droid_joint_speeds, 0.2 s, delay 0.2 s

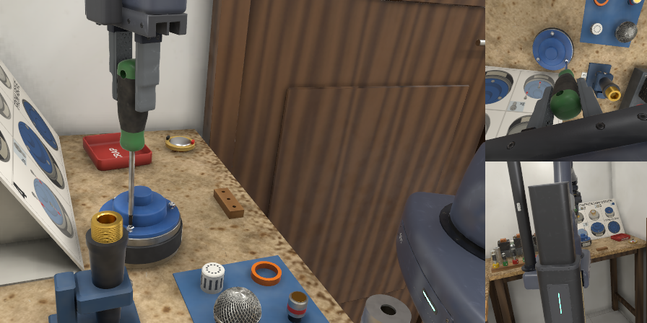R joints 0 30 81 0 69 132, 519 1 227, 0 0 -100, -74 67 0, 33. Torso joints 518. Camera 401 496 392, -1 -91 -42, -99 -3 11

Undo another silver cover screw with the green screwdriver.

[0.00, 0.01, 0.00, 0.00, -0.01, 0.00, 0.79, 0.000]
